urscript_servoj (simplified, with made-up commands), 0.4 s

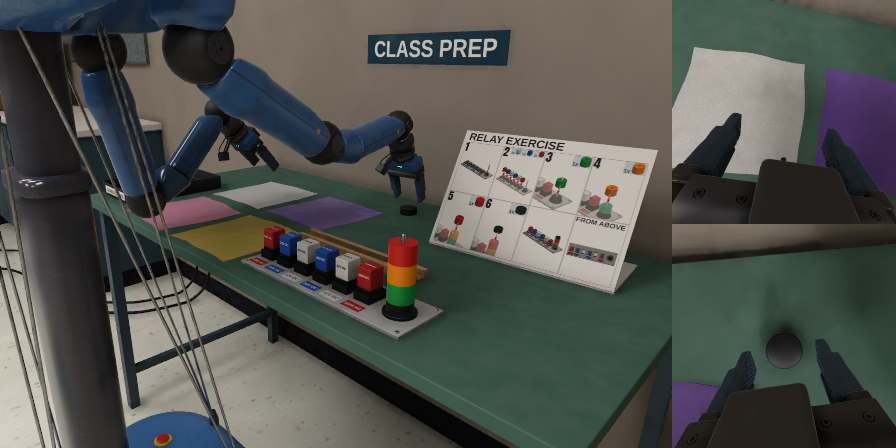R joints -7 52 46 0 -78 1, 781 -127 59, 34 4 -94, 12 -99 0, 70. L joints 8 6 130 6 -94 -6, 547 260 128, 67 0 -74, -1 -100 0, 94. Torso joints 627. Base. Camera -362 -992 436, 66 68 -31, 72 -70 1
right: servoj([-0.1269, 0.9155, 0.8034, -0.0041, -1.3679, 0.0115])
right: rq_move(65)
left: servoj([0.1424, 0.0963, 2.2704, 0.0998, -1.6391, -0.1093])
left: rq_move(0)
set_torso([0.627])
set_base([0.000, 0.000, 0.0000])

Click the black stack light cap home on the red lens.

right: servoj([-0.1285, 0.9264, 0.6806, -0.0048, -1.2578, 0.0136])
right: rq_move(73)
set_base([0.000, 0.000, -0.0002])
